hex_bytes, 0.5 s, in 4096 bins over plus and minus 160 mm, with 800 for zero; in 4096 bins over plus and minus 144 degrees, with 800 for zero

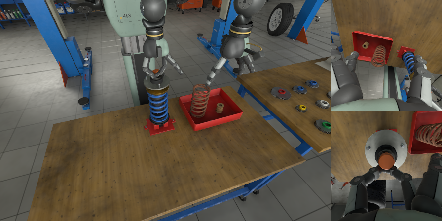R -40 342 540, 0 100 -2, 95 0 30, 0, tips 0 -16 143, 23 97 134, 0 -6 139, -23 95 136. L 214 316 478, 0 100 1, -90 0 -43, 126, tips 0 76 145, 23 -102 129, 0 -74 146, -23 -100 131. Base. Camera 686, -1 72 70, 100 2 0

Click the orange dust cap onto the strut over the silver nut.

7B97F27F18007FA804FFF8006848FB80077D8508009CE9A580076E84E7F97FE7FE8008008000008008008008008008008008008008008008007F7802800
